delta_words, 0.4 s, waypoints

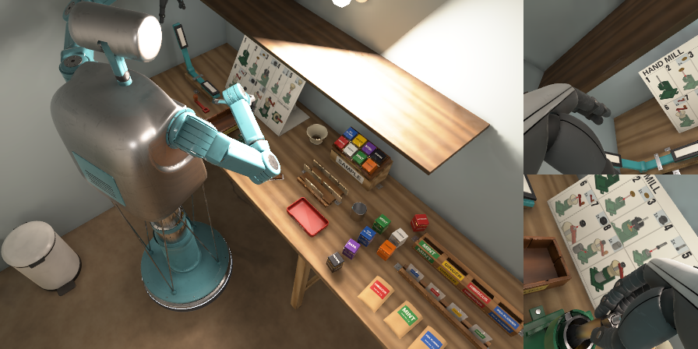R -65 1101 1100, 5 100 -4, 40 1 92, 9, tips 15 32 124, 24 55 125, 6 57 125. L -348 794 1348, 0 100 0, -56 0 -83, 96, tips 15 12 123, 21 -106 124, 4 -106 125. Base. Camera 2069, -1 81 59, 100 1 0

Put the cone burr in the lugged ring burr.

R left 1 cw 2 open 4t500499500i500502500m500503500 L right 0 B500500500
